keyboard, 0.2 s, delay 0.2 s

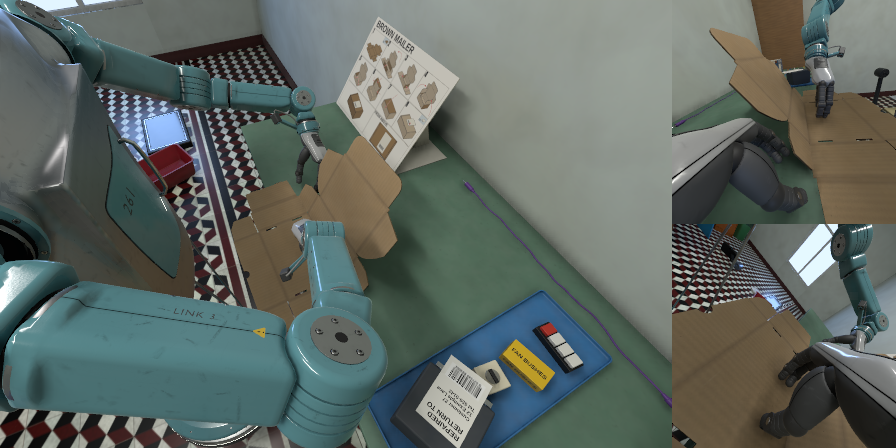R -75 648 412, 9 99 6, -44 -2 90, 51, tips 15 13 124, 21 80 125, 4 79 125. L -92 638 631, -31 84 -45, -77 5 63, 49, tips 15 -15 125, 21 -79 126, 4 -79 125. Base. Camera 1467, -2 79 61, 100 2 0

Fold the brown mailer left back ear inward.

R> x1 L> a15 r4 s10 k3 e3 l6
